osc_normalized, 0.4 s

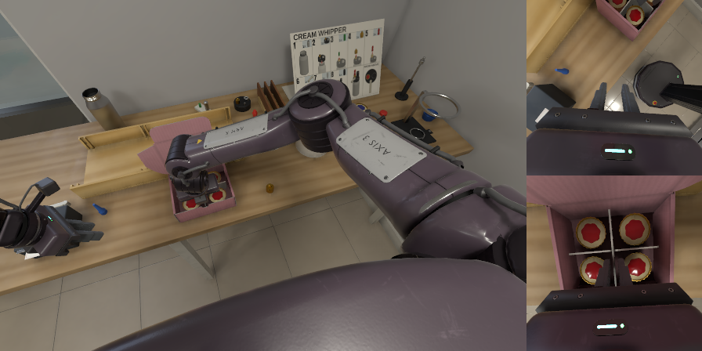R 532 50 911, 34 0 -94, 2 -100 0, 14. L 436 304 1032, 22 -31 -93, -82 -58 0, 27. Base. Head -18 56. Camera 123 -19 1568, 53 -17 -83, -31 -95 0

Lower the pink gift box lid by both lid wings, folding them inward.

[0.054, -0.155, 0.354, 0.008, -0.009, 0.383, 0.68, 0.442, -0.219, 0.060, -0.011, -0.011, -0.152, 0.51, 0.000, 0.000, 0.000, 0.000, 0.000]
